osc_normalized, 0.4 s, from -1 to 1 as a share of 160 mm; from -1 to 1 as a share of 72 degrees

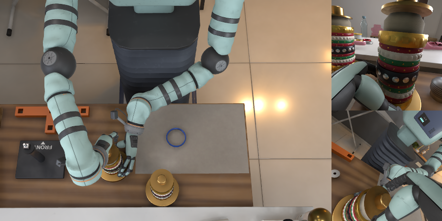R 542 -139 178, 5 -1 -100, -93 37 -5, 79, tips 13 -7 104, 18 83 106, 3 86 106. L 534 -130 28, 40 -68 -61, -89 -44 -10, 80, tips 13 7 104, 17 -86 105, 3 -87 105. Base. Camera 848 33 1283, -37 0 -93, 1 100 0

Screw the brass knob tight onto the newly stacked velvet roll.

[0.012, 0.001, -0.068, -0.001, -0.006, 0.498, -0.94, 0.000, 0.010, -0.001, 0.000, 0.000, 0.000, 0.000, -0.007, -0.003, 0.000, 0.003, 0.001, 0.000, 0.000, 0.000, -0.64, 0.000, 0.000, 0.000, 0.000, 0.000, 0.000, 0.000, 0.008, 0.001, 0.000, 0.000, 0.000]
